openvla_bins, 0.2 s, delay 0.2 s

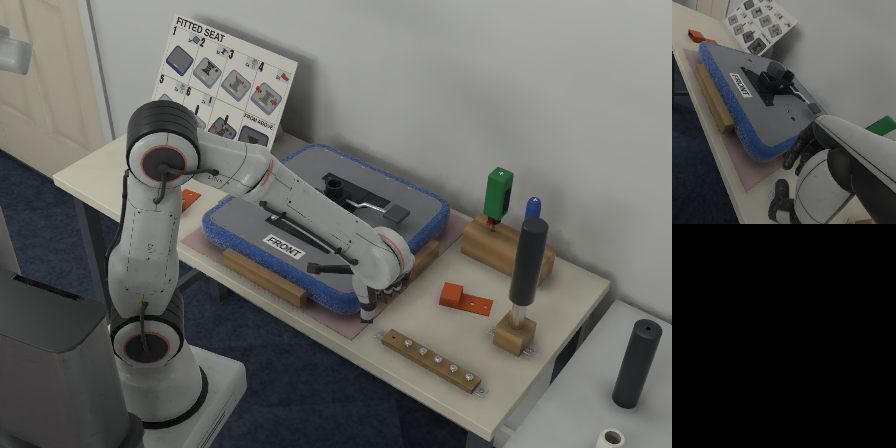R 64 162 1710, -2 76 65, 13 -65 75, 7, tips 24 47 154, 25 87 156, 9 61 105, -14 57 94, -30 56 84. Base. Camera 1298, 0 -77 -64

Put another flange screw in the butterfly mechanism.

151 147 130 127 138 136 12 128 128 128 128 128 128 128 128 128 128 128 128 128 128 128 128 128 128
